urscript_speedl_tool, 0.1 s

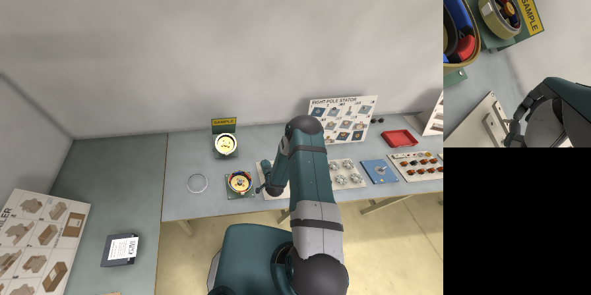R 259 904 488, 32 87 38, -25 -31 92, 0, tips 17 35 106, 19 54 108, 6 44 71. Base. Head 14 55. Camera 1758, 0 82 57, 100 0 0

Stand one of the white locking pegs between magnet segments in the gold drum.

speedl(in_tool([0.002, 0.018, 0.002, -0.10, -0.38, -0.55]), a=5)
rq_move(255)
set_thumb([0.000, 0.000, 0.000])
set_index([0.000, 0.000, 0.000])
set_middle([0.000, 0.000, 0.000])
set_base([0.000, 0.000, 0.00])
set_head([0.00, 0.00])
